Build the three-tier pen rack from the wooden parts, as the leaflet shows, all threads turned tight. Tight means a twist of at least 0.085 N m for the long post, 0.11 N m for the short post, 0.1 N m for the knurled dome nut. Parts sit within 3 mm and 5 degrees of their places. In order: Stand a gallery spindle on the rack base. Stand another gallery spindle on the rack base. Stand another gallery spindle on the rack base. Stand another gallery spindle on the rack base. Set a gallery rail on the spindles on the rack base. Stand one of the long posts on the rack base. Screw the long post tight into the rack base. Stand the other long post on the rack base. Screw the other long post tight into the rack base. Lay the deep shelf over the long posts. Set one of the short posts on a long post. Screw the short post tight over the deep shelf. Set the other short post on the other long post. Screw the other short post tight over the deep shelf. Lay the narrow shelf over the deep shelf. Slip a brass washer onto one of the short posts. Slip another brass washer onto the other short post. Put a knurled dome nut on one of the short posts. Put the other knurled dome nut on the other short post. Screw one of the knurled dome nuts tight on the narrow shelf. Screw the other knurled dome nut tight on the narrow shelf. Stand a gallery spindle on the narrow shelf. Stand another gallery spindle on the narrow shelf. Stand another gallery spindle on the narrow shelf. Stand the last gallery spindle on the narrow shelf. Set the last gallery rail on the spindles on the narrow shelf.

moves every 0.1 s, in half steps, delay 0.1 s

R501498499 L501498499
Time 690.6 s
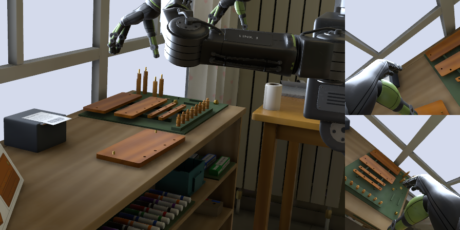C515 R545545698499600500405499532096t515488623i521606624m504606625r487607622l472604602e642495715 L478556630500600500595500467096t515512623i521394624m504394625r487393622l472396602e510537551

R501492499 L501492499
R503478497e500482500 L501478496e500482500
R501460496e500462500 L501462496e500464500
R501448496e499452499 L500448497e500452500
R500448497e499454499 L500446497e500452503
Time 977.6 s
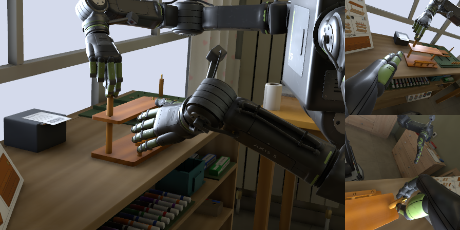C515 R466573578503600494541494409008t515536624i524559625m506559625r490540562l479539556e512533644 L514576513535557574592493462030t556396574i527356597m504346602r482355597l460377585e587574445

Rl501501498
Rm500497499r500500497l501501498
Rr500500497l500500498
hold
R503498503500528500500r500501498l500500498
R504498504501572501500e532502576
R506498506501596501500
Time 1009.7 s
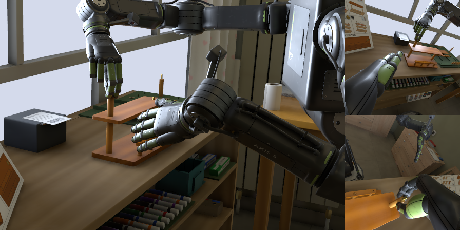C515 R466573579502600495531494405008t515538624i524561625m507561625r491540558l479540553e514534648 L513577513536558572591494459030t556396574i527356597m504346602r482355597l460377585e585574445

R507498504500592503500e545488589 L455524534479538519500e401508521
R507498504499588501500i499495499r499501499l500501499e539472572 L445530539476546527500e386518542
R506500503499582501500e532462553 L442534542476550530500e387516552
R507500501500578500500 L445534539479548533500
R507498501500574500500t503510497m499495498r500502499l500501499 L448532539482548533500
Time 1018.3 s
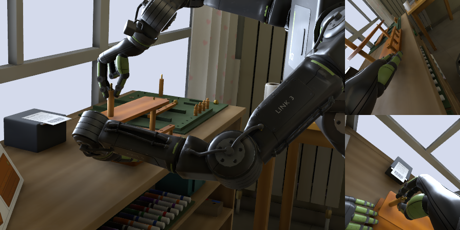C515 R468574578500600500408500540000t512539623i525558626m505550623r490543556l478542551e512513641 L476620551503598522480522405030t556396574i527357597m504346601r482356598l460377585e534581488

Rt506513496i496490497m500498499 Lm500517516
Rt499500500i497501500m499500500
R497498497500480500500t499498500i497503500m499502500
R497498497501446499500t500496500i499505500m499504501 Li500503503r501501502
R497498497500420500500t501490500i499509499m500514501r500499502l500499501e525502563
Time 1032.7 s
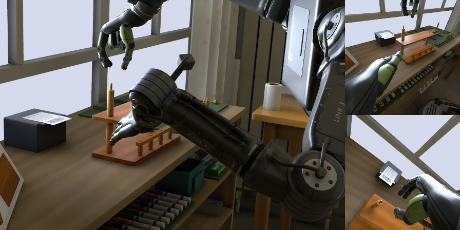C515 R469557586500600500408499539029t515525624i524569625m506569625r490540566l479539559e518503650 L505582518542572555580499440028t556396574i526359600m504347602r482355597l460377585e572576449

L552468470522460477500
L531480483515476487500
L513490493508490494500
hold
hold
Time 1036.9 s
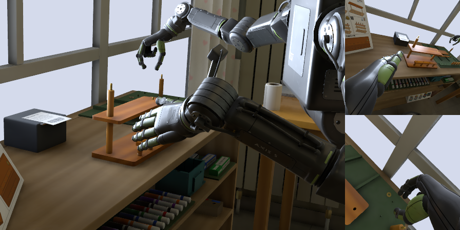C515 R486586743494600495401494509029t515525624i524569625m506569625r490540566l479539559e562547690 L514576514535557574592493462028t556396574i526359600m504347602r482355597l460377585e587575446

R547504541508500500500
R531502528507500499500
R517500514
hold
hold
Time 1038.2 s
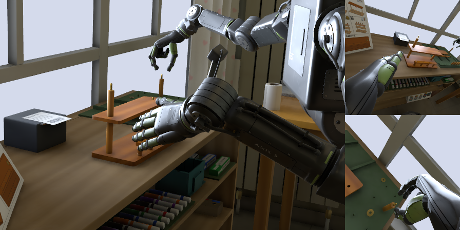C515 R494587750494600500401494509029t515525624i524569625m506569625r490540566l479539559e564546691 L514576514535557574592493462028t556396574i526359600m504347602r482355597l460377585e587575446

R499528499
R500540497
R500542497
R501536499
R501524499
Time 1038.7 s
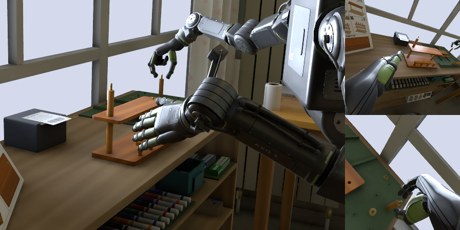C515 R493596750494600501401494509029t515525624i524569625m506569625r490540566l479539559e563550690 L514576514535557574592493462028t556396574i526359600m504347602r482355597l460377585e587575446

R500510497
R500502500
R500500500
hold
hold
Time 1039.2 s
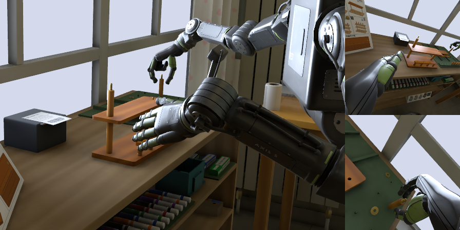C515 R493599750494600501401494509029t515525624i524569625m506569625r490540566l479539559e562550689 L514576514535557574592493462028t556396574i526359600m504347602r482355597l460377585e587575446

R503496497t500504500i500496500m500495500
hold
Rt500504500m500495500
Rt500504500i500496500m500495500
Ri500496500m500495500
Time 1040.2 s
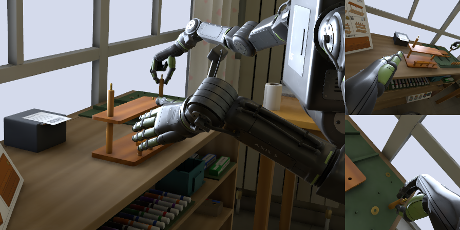C515 R493599750494600501401494509011t516533624i524559625m506558626r490540566l479539559e563550689 L514576514535557574592493462028t556396574i526359600m504347602r482355597l460377585e587575446

Ri500496500m500501499
hold
Rt500507498i500500499m500496499r500500499
Rt501512497i499499499m500494499r500500497l500500498
R501496499t500508498i499500499m500496499
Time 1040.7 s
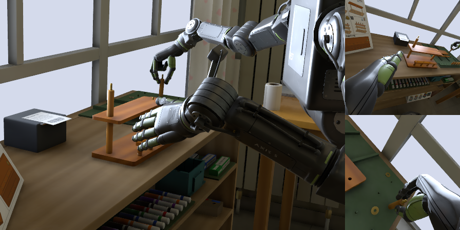C515 R493599750494600501401494509009t515533624i524557625m506557625r490540565l479539559e563550689 L514576514535557574592493462028t556396574i526359600m504347602r482355597l460377585e587575446

R501490499i499498499m500496498r500500497l501500497
R500482497t500507498i499496499m499495498r500500497
R500476497t500508498m499494498r500500497l501501498
R501476496r500500497l500500498
R501466482500498500500t500509498r500500497l500500498
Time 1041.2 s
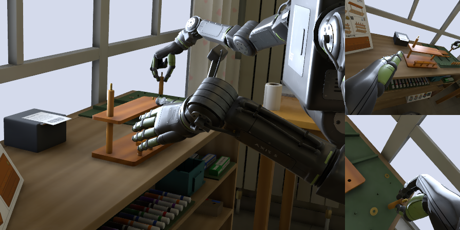C515 R493596750494600501401494509008t516533624i523557625m506556626r490540561l479540555e564549690 L514576514535557574592493462028t556396574i526359600m504347602r482355597l460377585e587575446

R501456462500492500500l500500498
R499452435500486500500r500501498l500501498
R498456414500482500500t500510497m500494497r500501498l500501498
R498460402499480501500t500511496i500496498
R498460400499478501500m500493496r499501499l500501498
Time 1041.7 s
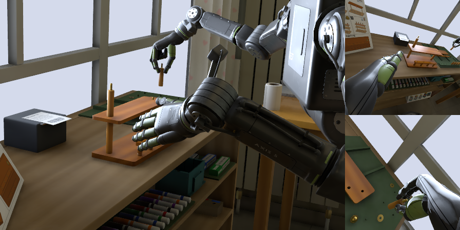C515 R493585735494600501400494498008t516534624i523557625m506556626r490541558l479541552e577554691 L514576514535557574592493462028t556396574i526359600m504347602r482355597l460377585e587575446

R498462400497478500500t500511497r499501499
R498464400499478499500l500501499
R498466400499478499500
R499468398497478500500i499497499m500493497r500502499
R499468398497478500500
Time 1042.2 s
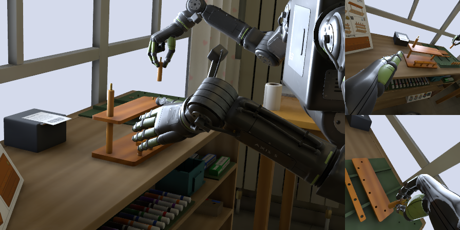C515 R492575706494600499403494476007t516534624i524556624m506556625r490542556l478542551e582558690 L514576514535557574592493462028t556396574i526359600m504347602r482355597l460377585e587575446

R498470400500478500500
R496474398500478500500
R495476397497478500500
R498478397497478500500
R498480397499478501500
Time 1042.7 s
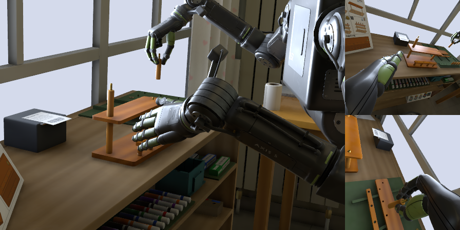C515 R492569678494600498410494457008t516534624i524556625m507556625r490543556l478542551e580558690 L514576514535557574592493462028t556396574i526359600m504347602r482355597l460377585e587575446

R498482397500480500500
R498484397499480499500
R498488397497478500500
R496490398499478501500
R496492398499480501500
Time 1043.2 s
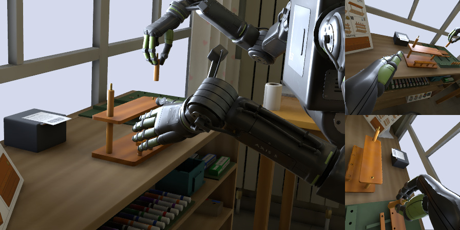C515 R491566653495600497419494442008t516534624i524556625m507556625r490543556l478542551e572556689 L514576514535557574592493462028t556396574i526359600m504347602r482355597l460377585e587575446

R496496398499480501500
R498504411499482501500
R499514429499486499500
R501524459
R501528484499498501500
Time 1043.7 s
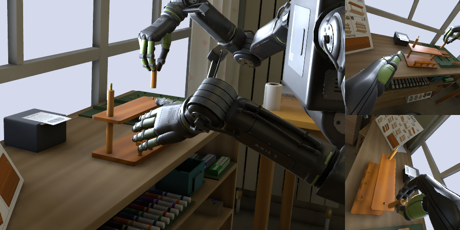C515 R490567630496600496429495430008t516534624i524556625m507556625r490543556l478542551e562560684 L514576513535557574592493462028t556396574i526359600m504347602r482355597l460377585e587575446

R501518499
R501506501
Rm499492496
hold
R501498499
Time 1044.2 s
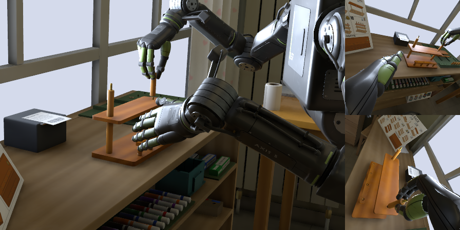C515 R490571630495600496429493430007t516534624i524556625m506556625r490543556l478542551e563562684 L514576513535557574592493462028t556396574i526359600m504347602r482355597l460377585e587575446

hold
R503498497503500500500
R503500494507500501500
R503500494509500503500
R501500496
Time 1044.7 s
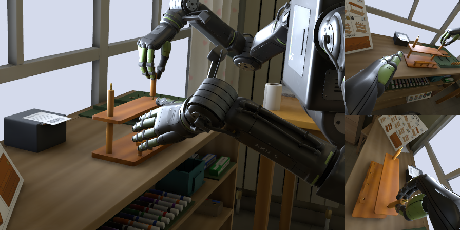C515 R490571629494600499429495430007t516534624i524556625m506556625r490543556l478542551e562561684 L514576513535557574592493462028t556396574i526359600m504347602r482355597l460377585e587575446

R501500499
R501502501
R501504501501500499500
R500504500
R501504499500500500500
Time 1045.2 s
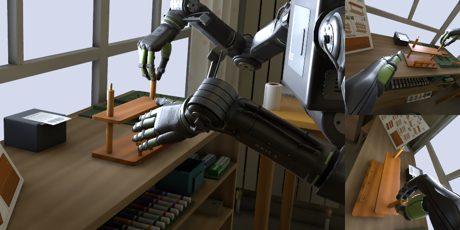C515 R491572629495600501429497430007t516534624i524556625m506556625r490543556l478542551e562561684 L514576513535557574592493462028t556396574i526359600m504347602r482355597l460377585e587575446

hold
hold
hold
R501500499500542500500t499511497i499498500m500492496e503506497
R500500497500582500500
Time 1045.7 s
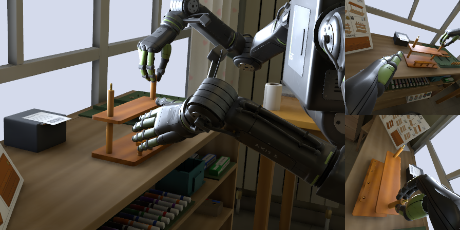C515 R490573629495600502421497438007t515534624i524556625m506556625r490543556l478542551e563562684 L514576514535557574592493462028t556396574i526359600m504347602r482355597l460377585e587575446

R500500497501600501500
R499500496501602501500
R499500496501602501500e430508460
R499500496500598500500e422480468
R499498496501580501500e432452486
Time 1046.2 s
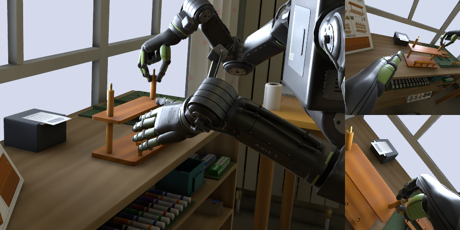C515 R490573628498600505403497524008t513534624i523556625m506557625r490543556l478542551e550563677 L514576514535557574592493462028t556396574i526359600m504347602r482355597l460377585e587575446

R499498496501560501500e445416508
R500498497500548500500t503511496m499490495e453388516
R500498503501546499500t503511497e459382513
R500498503500536500500t501505499i500499500m500495498e470412502
R500498503t499500500i500500499m501500500e487452499
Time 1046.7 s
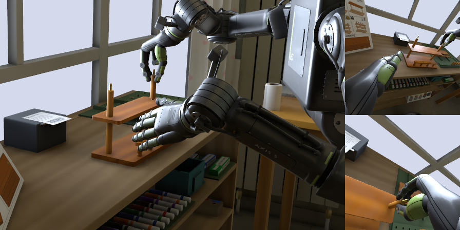C515 R490573628500600506423496564008t514533624i523556625m506557625r490543556l478542551e538538679 L514576513535557574592493462028t556396574i526359600m504347602r482355597l460377585e587575446

R501498501500476500500t499498500i500502500m501503500e524468527
R504500504499428501500t499496500i500505500m500505500
R506500506496398501500t500493500i500510501m500509500r500498502l500499502
R507498507496390501500t501493499r500499504l500499503
R506496506496394501500t501497500r500498507l501498506
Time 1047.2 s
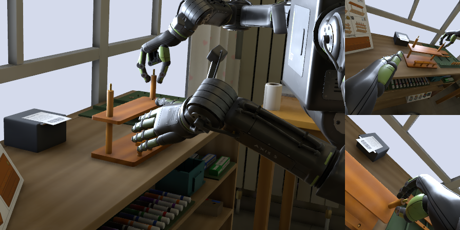C515 R490573629497600503400497507024t514526625i523564626m507565625r490542558l478541552e557532691 L514576513535557575592493462028t556396574i526359600m504347602r482355597l460377585e587575446

R501496504496406501500t501500500m500501500l500499504
R500496503496414501500t501502500r500500504
R499496504496418501500r500500502l500500502
R499498504496420501500r500500502
R499498504496418501500
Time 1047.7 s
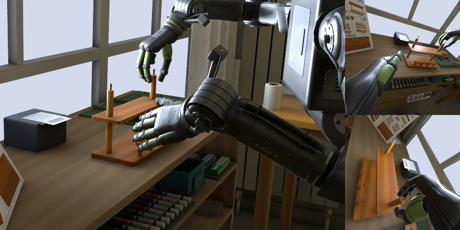C515 R491573629496600498426496433025t515527624i523566626m507567625r490541564l478540558e568530695 L514576513535557575592493462028t556396574i526359600m504347602r482355597l460377585e587575446

R499496501497414500500r500500502l501500501
R500496500497410500500r500499501l501500501
R499498499497402500500r500499501
R497498500499394499500l500499501e411518460
R499498499499390499500
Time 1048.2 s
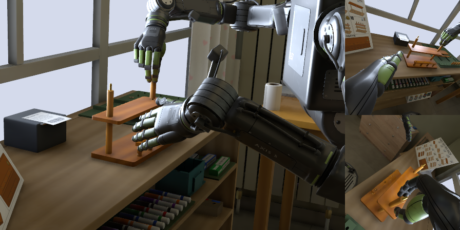C515 R490573630500600494502494400025t515527624i523566626m507567625r490540566l479539559e552534689 L514576514535557574592493462028t556396574i526359600m504347602r482355597l460377585e587575446

R499498499500390500500e403500442
R501498499501420499500
R501496499501464499500
R504498501
hold
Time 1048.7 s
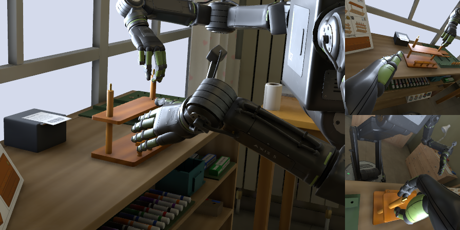C515 R490572629504600494555493417025t515527624i523566626m507567625r490540566l478539559e538534680 L514576513535557574592493462028t556396574i526359600m504347602r482355597l460377585e587575446

hold
hold
R500500500
R501500501
R503500503
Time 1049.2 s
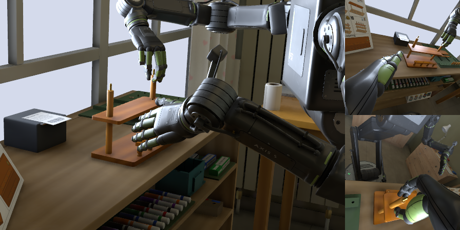C515 R490573630504600495555494417025t515527624i523566626m507567625r490540566l478539559e538534680 L514576513535557574592493462028t556396574i526359600m504347602r482355597l460377585e587575446

hold
hold
hold
R500498497
R501496496t500504500i500494500m500495500
R501496496
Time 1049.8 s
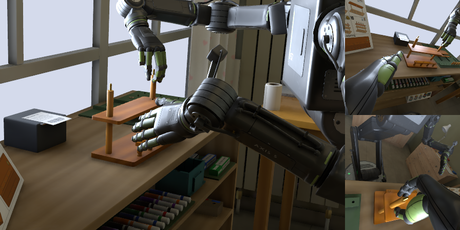C515 R490573629504600495555494417021t515528624i523564626m507564626r490540566l478539559e538534680 L514576513535557574592493462028t556396574i526359600m504347602r482355597l460377585e587575446

Rt500504500i500494500m500495500
Rt500504500i500493499m500494499
Rt500504500i500498499m500494499
Rt500504500m500500499
Rt500504500i500501500
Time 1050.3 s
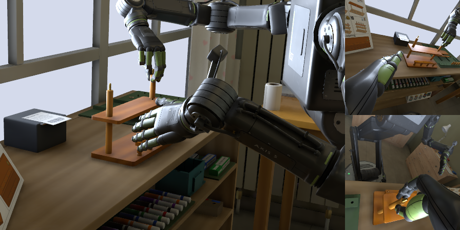C515 R490573629504600495555494417011t515533624i524559625m507560626r490540566l478539559e538534680 L514576513535557575592493462028t556396574i526359600m504347602r482355597l460377585e587575446

Rt500501499i500498499m499497499
Rt500505498i499495499m499494499r500500498l501501499
Rt500506498r500500497l501501497
R501498501501508501500
R503498503501546501500r500500497l501500497
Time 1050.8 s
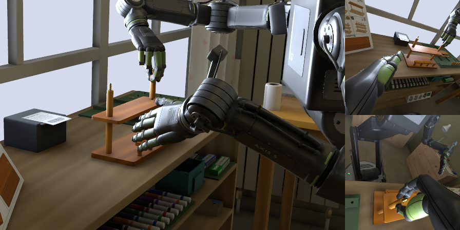C515 R490573629503600495553494416009t515535624i523559625m506559626r490540563l479540557e539534680 L514576513535557575592493462028t556396574i526359600m504347602r482355597l460377585e587575446

R506500503501586501500r500500497l500500498
R509500503500606500500m500496498l500500498
R509500503499610501500t501507498i500496499m500495498r500500497l500500498e602478553
R506500503500606503500t502508497i499495498m500494497l500501498
R506500503499598501500m500493497r500501497l500501498
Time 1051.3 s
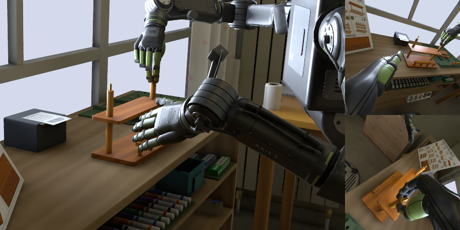C515 R491573629498600495460495409008t515537623i524558625m506560626r490540559l479540553e561531693 L514576513535557575592493462028t556396574i526359600m504347602r482355597l460377585e587575446

R504500501499590501500i499494498l500501498
R504500501500586500500r500501498l500501498
R506500500501582501500t501507498r500501498
R504500499501580501500
R504500499500582500500
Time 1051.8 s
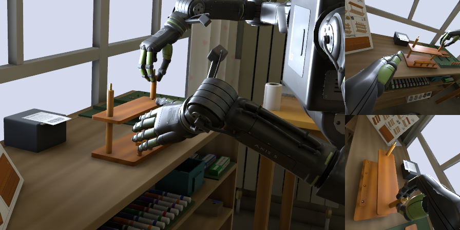C515 R491573629495600498411494455007t515536623i524558625m506560625r490541556l478541551e570529695 L514576513535557574592493462028t556396574i526359600m504347602r482355597l460377585e587575446

R503500497500586500500r499502499
R503500497501594501500
R503500494501602501500
R500498494503608500500
R500498494503604500500t502506499i499496499m500495498e378516428
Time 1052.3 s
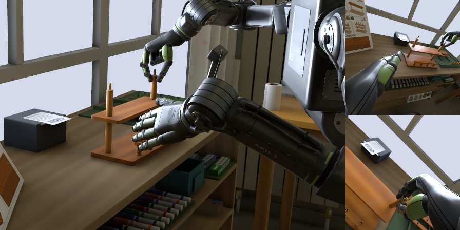C515 R491573628495600502413494549007t514536623i524557625m506560625r490543556l478542551e549534687 L514576514535557574592493462028t556396574i526359600m504347602r482355597l460377585e587575446

R501498496503566500500t501502500i500499500m500498500e423496450
R503498497503518500500t500499500i500502500m500501500e477482489
R503498500501460499500t500497500i500504500m500503500
R503500503499414499500t500495500i500506500m500505500
R501500504499396499500t501492500i500507500m500506499r500498504l500499502
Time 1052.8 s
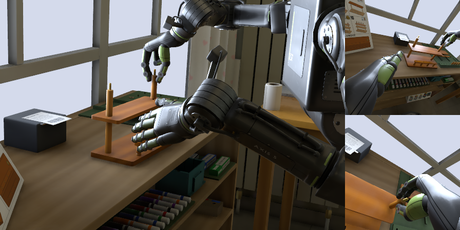C515 R491573628495600502408495538014t514533624i524561625m506563626r490543556l478542551e549532687 L514576513535557575592493462028t556396574i526359600m504347602r482355597l460377585e587575446

R503498506500394500500t501495500r500499504l501498505
R500498503499402501500m500502499r500498507l500499504
R497498503497412500500
R497498503497416500500t500499500m500499500r500500504l501499503
R497496503497418500500r500500502
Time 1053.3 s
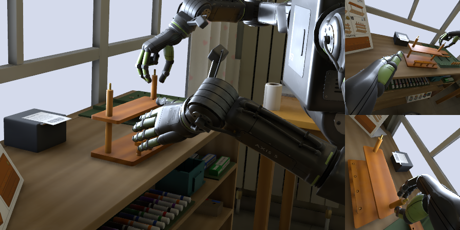C515 R491573629496600498411495454023t515528624i524566625m506567625r490541563l478540556e569529695 L514576513535557575592493462028t556396574i526359600m504347602r482355597l460377585e587575446

R497498503497420500500r500500502l501499503
R497498503497418500500r500500502
R497498503499414501500r500500502e460506489
R497496500499408501500l500500501
R499496499499400499500
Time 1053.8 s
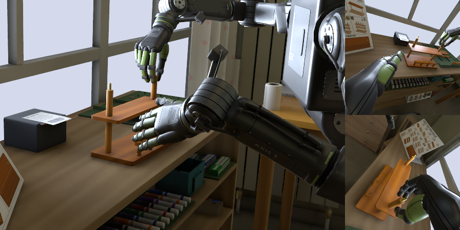C515 R490573630498600495469494405024t515527624i524566625m506566625r490541566l479539559e561530692 L514576514535557574592493462028t556396574i526359600m504347602r482355597l460377585e587575446

R499498499499392499500e403514456
R499500499500388500500
R499498499500396500500t500503500i499496500m500496500e406500441
R499496499500434500500
R501496499501474499500i500496500m500496500
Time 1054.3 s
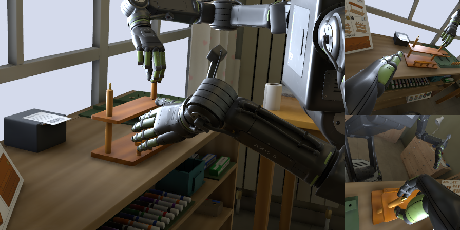C515 R489573629503600494553493416019t515529624i524563625m506563625r490541566l478539559e539532681 L514576513535557574592493462028t556396574i526359600m504347602r482355597l460377585e587575446

R504500501t500503500i500501500m500496500
Ri500501500m500496500
Rt500503500m500496500
Rt500503500m500496500
Rm500496500
